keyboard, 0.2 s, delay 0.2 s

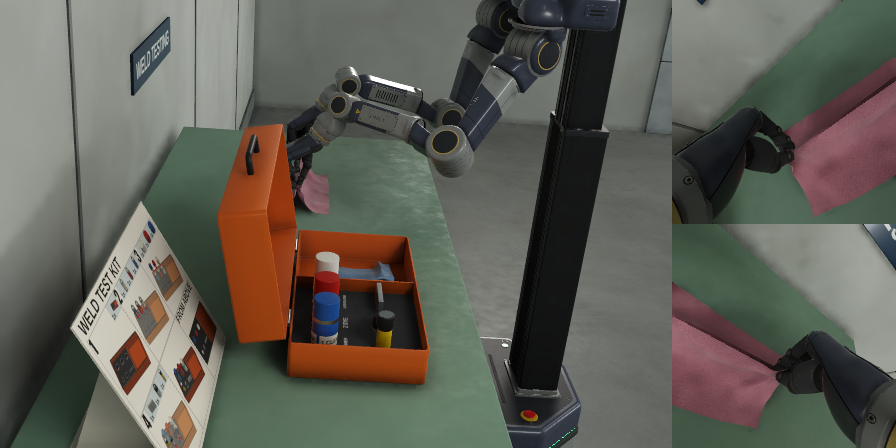R -44 770 2228, 0 100 -1, -100 0 5, 0, tips 14 43 124, 23 53 126, 2 49 124, -10 43 56, -22 42 51. L -50 769 2002, 0 100 0, 100 0 -5, 0, tips 15 -37 125, 23 -49 125, 8 -49 125, -10 -43 56, -22 -42 51. Base. Camera 837, 3 40 92, 100 -7 0

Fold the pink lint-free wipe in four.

R> r5 L> r5
